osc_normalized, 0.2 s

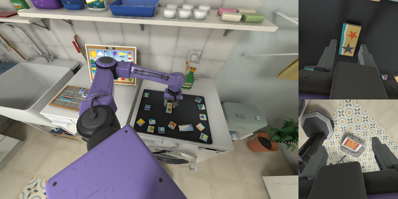R 258 -561 464, 0 0 -100, 0 -100 0, 94. L 451 271 47, 0 0 -100, 62 -79 0, 48. Base. Head 50 52. Camera 98 57 608, 39 47 -79, 77 -64 0

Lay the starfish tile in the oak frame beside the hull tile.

[0.000, 0.000, 0.000, 0.000, 0.000, 0.000, -1.00, 0.000, -0.001, -0.033, 0.000, 0.000, 0.000, -0.01, 0.000, 0.000, 0.000, 0.000, 0.000]
